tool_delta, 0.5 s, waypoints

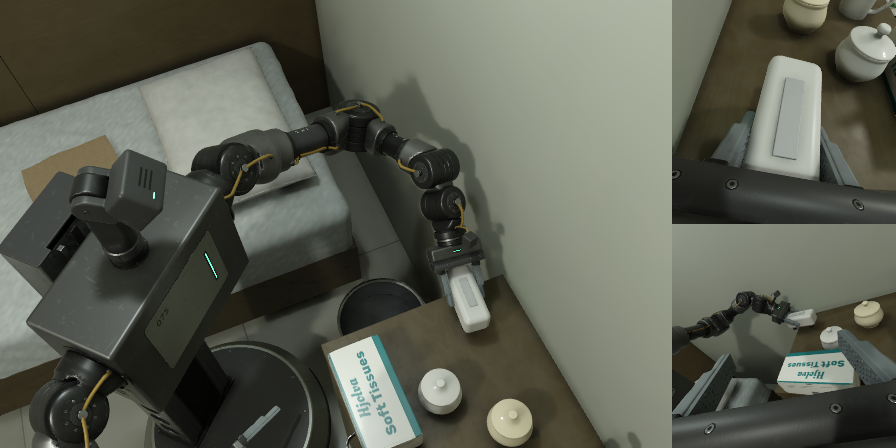R -165 1128 317, 64 20 74, 68 30 -67, 110. L 155 1379 690, 20 63 -75, -97 0 -25, 58. Camera 2243, -8 84 54, 100 9 0

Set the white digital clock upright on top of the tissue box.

R500499499 L584568482503500498490
